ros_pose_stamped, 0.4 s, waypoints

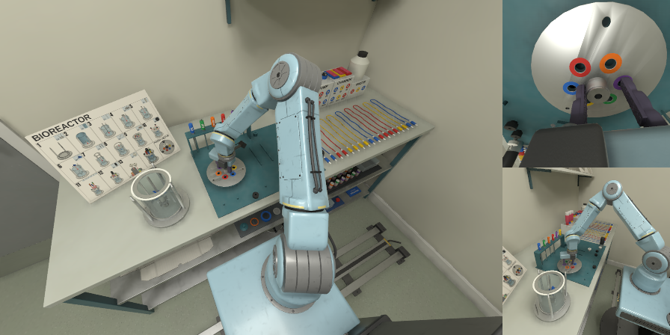R 527 0 40, 1 0 -100, 82 57 1, 46. Base. Camera 8 151 710, 56 -28 -78, -45 -89 0
pose: {position: {x: 0.5272, y: 0.0003, z: 0.0399}, orientation: {x: 0.463, y: 0.887, z: 0.002, w: 0.004}}
gripper: {position: 0.0462}
base: {forward: 0.0000, left: 0.0000, turn_left: 0.000}

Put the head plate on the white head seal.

pose: {position: {x: 0.5275, y: -0.0002, z: 0.0399}, orientation: {x: 0.463, y: 0.886, z: 0.002, w: 0.004}}
gripper: {position: 0.0073}
base: {forward: 0.0001, left: 0.0001, turn_left: 0.000}
